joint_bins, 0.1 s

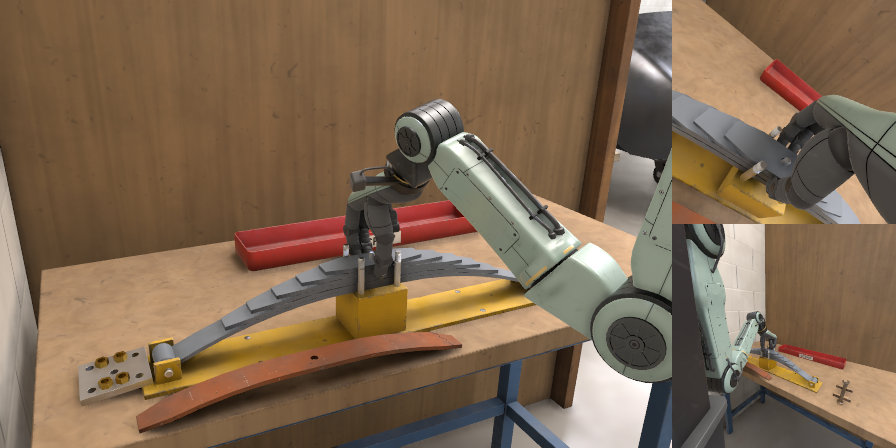R joints 7 1 125 -15 -92 19, 536 -95 124, -1 -1 -100, 85 -53 0, 40, tips 19 27 148, 30 86 150, 8 87 150, -13 52 68. Torso joints 735. Base. Camera 85 653 516, 53 -77 -35, -82 -57 0

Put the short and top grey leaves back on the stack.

128 128 128 128 128 128 95 128 127 127 128 129 128 128 129 128 128 128 128 128 128 128 128
